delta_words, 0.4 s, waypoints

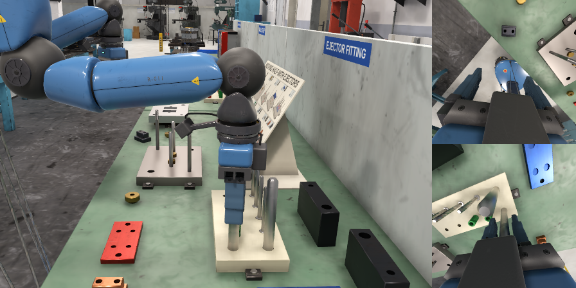R 38 303 586, 0 100 0, -12 0 -99, 34. L -306 216 1196, 0 100 0, 60 0 -80, 94. Base. Camera 398, 1 31 95, 100 -2 0

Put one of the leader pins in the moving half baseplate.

R right 1 near 1 close 34 B500500500
